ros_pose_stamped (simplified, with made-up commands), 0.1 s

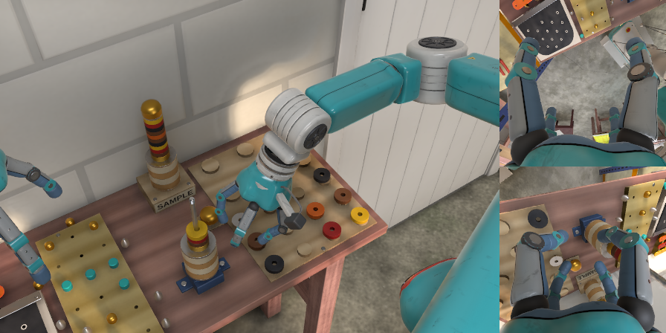R 438 -52 109, 19 36 -91, 93 23 28, 54, tips 0 -34 123, 34 0 123, 0 34 123, -33 0 123. L 508 249 374, 0 0 -100, 0 -100 0, 126, tips 0 73 123, 73 0 123, 0 -73 123, -73 0 123. Camera 109 336 819, 42 -52 -74, -79 -61 -2
right_pose: {position: {x: 0.4379, y: -0.0524, z: 0.1088}, orientation: {x: -0.585, y: -0.784, z: -0.203, w: 0.033}}
right_gripper: {position: 0.0539}
right_thumb: {thumb_x: 0.0000, thumb_y: -0.0336, thumb_z: 0.1231}
right_index: {index_x: 0.0338, index_y: 0.0000, index_z: 0.1229}
right_middle: {middle_x: 0.0000, middle_y: 0.0337, middle_z: 0.1232}
right_ring: {ring_x: -0.0329, ring_y: 0.0000, ring_z: 0.1231}
left_pose: {position: {x: 0.5076, y: 0.2489, z: 0.3737}, orientation: {x: 1.000, y: 0.000, z: -0.001, w: 0.000}}
left_gripper: {position: 0.1261}
left_thumb: {thumb_x: 0.0000, thumb_y: 0.0727, thumb_z: 0.1231}
left_index: {index_x: 0.0728, index_y: 0.0000, index_z: 0.1231}
left_middle: {middle_x: 0.0000, middle_y: -0.0728, middle_z: 0.1231}
left_ring: {ring_x: -0.0728, ring_y: 0.0000, ring_z: 0.1231}

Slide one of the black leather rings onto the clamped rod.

right_pose: {position: {x: 0.4211, y: -0.0629, z: 0.0839}, orientation: {x: -0.597, y: -0.791, z: -0.132, w: 0.020}}
right_gripper: {position: 0.0463}
right_thumb: {thumb_x: 0.0000, thumb_y: -0.0299, thumb_z: 0.1231}
right_index: {index_x: 0.0301, index_y: 0.0000, index_z: 0.1229}
right_middle: {middle_x: 0.0000, middle_y: 0.0300, middle_z: 0.1232}
right_ring: {ring_x: -0.0299, ring_y: 0.0000, ring_z: 0.1231}
left_pose: {position: {x: 0.5075, y: 0.2488, z: 0.3737}, orientation: {x: 1.000, y: 0.000, z: -0.001, w: 0.000}}
